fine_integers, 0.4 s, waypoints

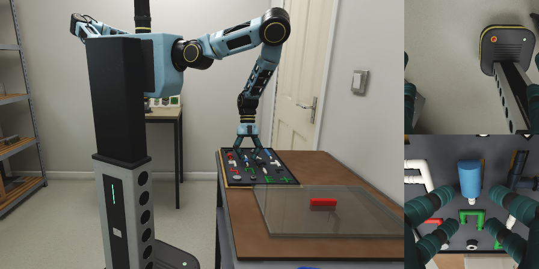R 159 -415 59, -26 -15 -96, 50 -86 0, 30, tips 19 -23 131, 19 23 131, -19 21 131, -19 -21 130. L 368 299 294, 0 0 -100, 0 -100 0, 112, tips 19 66 131, 19 -66 131, -19 -66 131, -19 66 131. Base. Camera -752 -724 430, 83 47 -29, 50 -87 1
15919,-41508,5883,29287,7885,-4434,3003,1858,-2284,13085,1857,2339,13094,-1857,2145,13052,-1857,-2110,13023,36826,29890,29420,31413,-1,-33,11170,1856,6611,13104,1857,-6615,13101,-1857,-6614,13101,-1857,6614,13101,0,0,0

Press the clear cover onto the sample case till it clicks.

17680,-42441,10042,30741,8104,2348,2975,1858,-2329,13067,1857,2292,13082,-1857,2156,13037,-1857,-2278,13082,36810,29914,29423,31408,-1,-43,11170,1856,6612,13103,1857,-6614,13101,-1857,-6614,13101,-1857,6615,13100,2,-4,0
